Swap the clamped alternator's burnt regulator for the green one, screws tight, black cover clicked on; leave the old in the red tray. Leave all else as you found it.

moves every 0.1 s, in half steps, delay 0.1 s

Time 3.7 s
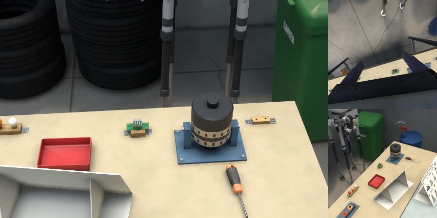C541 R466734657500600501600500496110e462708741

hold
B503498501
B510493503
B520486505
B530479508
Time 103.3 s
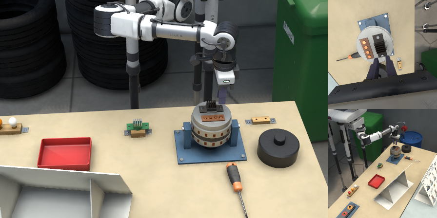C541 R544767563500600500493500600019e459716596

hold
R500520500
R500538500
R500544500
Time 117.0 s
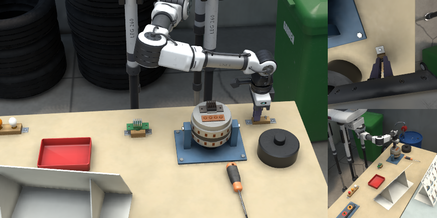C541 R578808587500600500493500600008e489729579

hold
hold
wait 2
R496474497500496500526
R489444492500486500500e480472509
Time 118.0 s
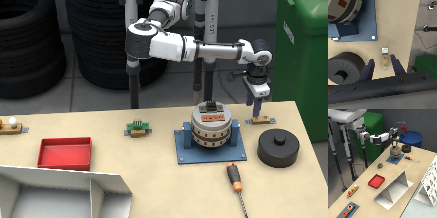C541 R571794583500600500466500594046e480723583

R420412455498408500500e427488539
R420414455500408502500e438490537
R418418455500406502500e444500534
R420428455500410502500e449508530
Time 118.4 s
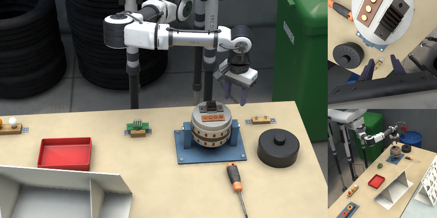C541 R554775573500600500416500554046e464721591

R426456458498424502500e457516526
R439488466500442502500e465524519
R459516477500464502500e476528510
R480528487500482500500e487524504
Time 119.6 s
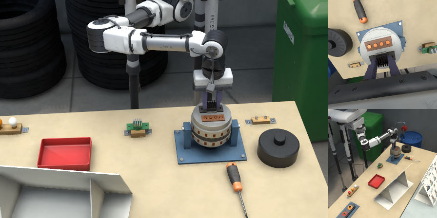C541 R536774563500600500400500492029e453729597

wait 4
R502498502
hold
hold
R500490500
R500480502
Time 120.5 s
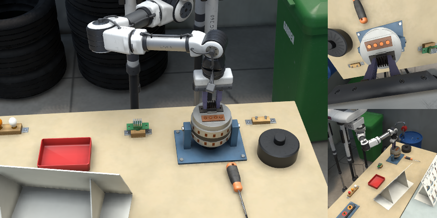C541 R536774563500600500400500492029e453729597

R500474500
R500472500
R500466500e504478503
R498460502e502456511
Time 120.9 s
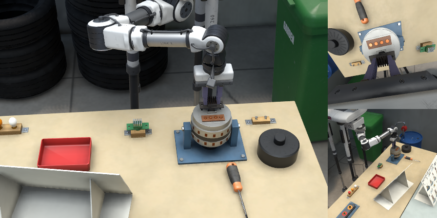C541 R537769563500600500400500492029e453727597

R490450498500502502500e497438522
R476444496500506500500e492448525
R449452492500508500500e474472534
R423470488500512500500e457494544
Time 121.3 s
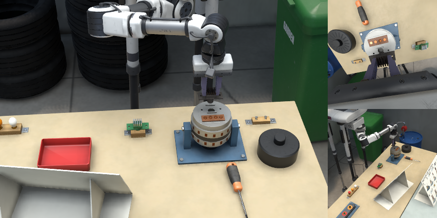C541 R534759563500600500400500494029e453717600

R401500486500512500500e443516552
R389528485500512500500e436532557
R383542484500514500500e439524565
R383544482500514502500e448502571
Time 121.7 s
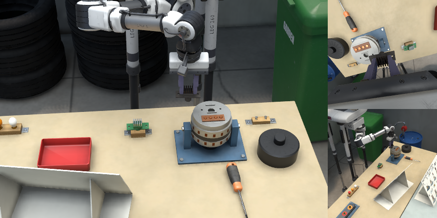C541 R515758560500600500400500502029e442720611

R383542484500514502500e455504568
R383540484500512500500e460520559
R381542481500512500500e463530555
R381542481500514500500e470530548
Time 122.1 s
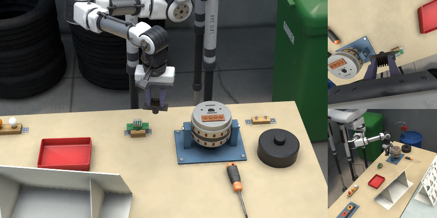C541 R490767556500600500401500512029e432722625

R383542482500514502500e475528543
R383542484500514502500e480526535
R383542484500514502500e483526532
R383542482498514500500e485526528
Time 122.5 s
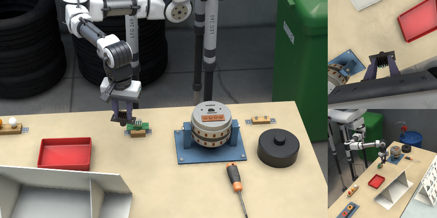C541 R466776552500600501402500522029e426728633

R383542482498512500500e489526520
R383542482500512500500e494522509
R389540483500512502500e497518504
R399536484500512502500
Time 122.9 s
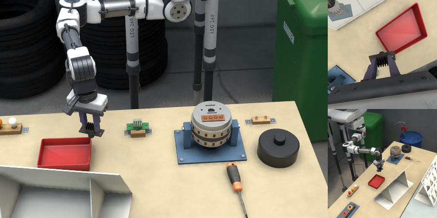C541 R441785548501600500405501531029e424734638

R421526488500510502500
R445520491500506502500
R473510494
hold
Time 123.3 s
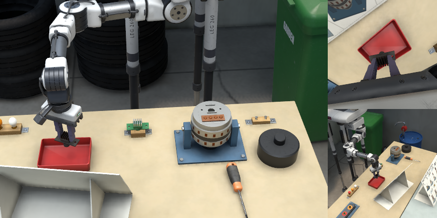C541 R423791546500600501407500537029e424738637

hold
R500498500
hold
R500500500
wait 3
R500502500
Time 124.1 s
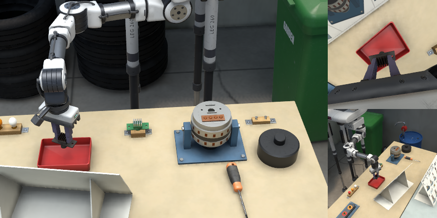C541 R422792545499600500407499537029e424738636

hold
hold
hold
R500520498
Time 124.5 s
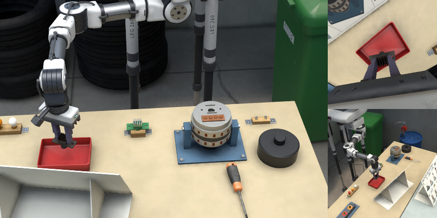C541 R422792545499600500407499537029e424738636

R498540498e500514502
R498546498
R498536498498502500500
R500530498
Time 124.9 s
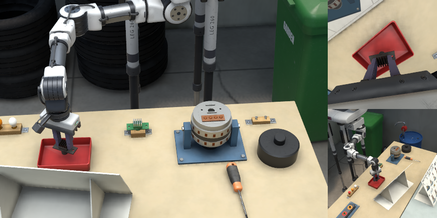C541 R422799545499600500407499538029e424741636

R500528500
R500518500
hold
hold
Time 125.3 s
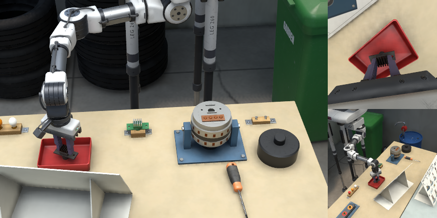C541 R422804545500600500408500538029e424744637

hold
R500500500500500500515
hold
hold
hold
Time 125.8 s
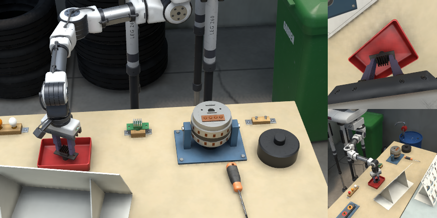C541 R422804545500600500408500538043e424744637

hold
hold
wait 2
R504476503500498500504
R515456508500496500500
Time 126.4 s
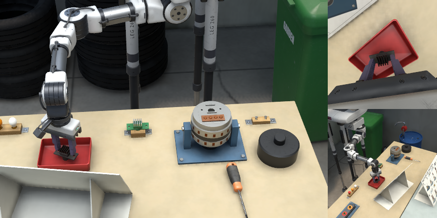C541 R422804545500600500408500538044e424744637

R547460526500488500500e493478519
R580480543500480500500e490484535
R603492555500474500500e488490541
R610496558502472500500e492498535
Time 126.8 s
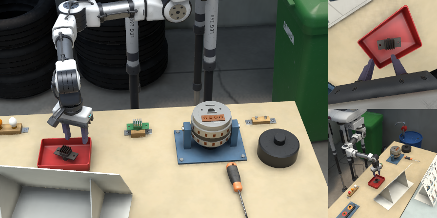C541 R434797551499600499404500528048e422740641

R610492558500472500500e494496527
R612498560502472498500e494500523
R612492558500472498500e498496510
R610498560502474498500e499496504
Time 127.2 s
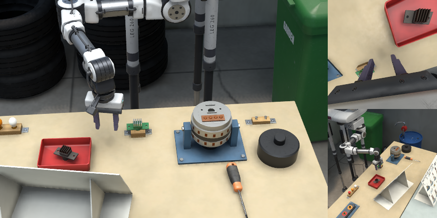C541 R457796564499600500400499508048e421739647

R597498552500476500500
R580498543500480500500
R553506527502488498500
R528512515502494498500
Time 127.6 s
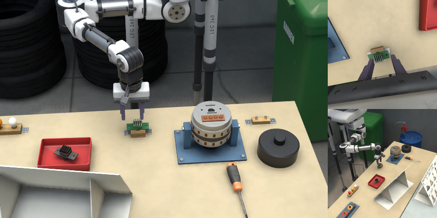C541 R476795574499600499400499492048e421739648

R511512506
hold
hold
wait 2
R500516500
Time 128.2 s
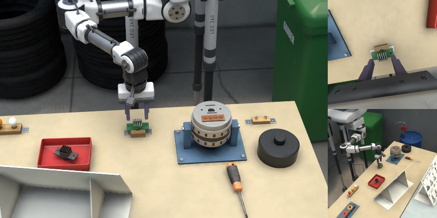C541 R478797575500600500400500491048e421740647

R500532502500502500500
R500536500
R500530500e498512502
R502518500e500504498
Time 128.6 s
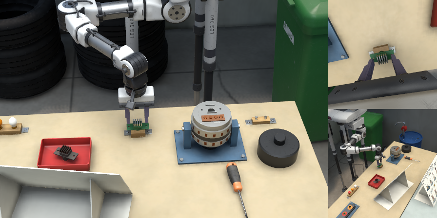C541 R478802575500600500400500492048e421743647

Re500500500
R500500500
R498500500500500500460
R500500500500500500460
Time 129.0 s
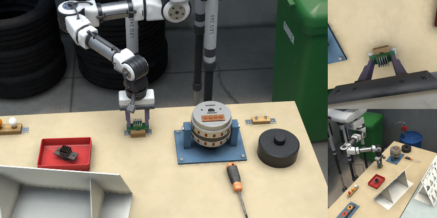C541 R478804576500600500400500492048e421743647

R500500500500500500460
R500500500500500500462
hold
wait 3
R500492500
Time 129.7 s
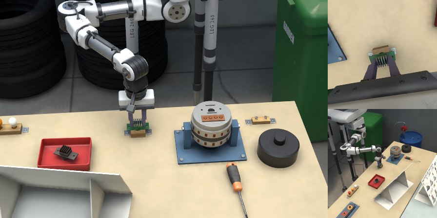C541 R478804576500600500400500492029e421744647

R500484500
R500476500
R500470500
R500464500
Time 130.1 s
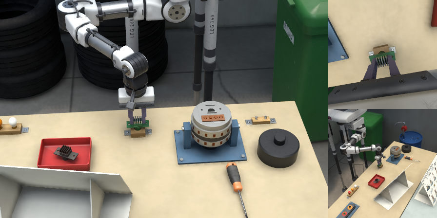C541 R478801576500600500400500492029e421742647

R502460500
R517456497e504472486
R538452492e509466469
R565444486e519464442
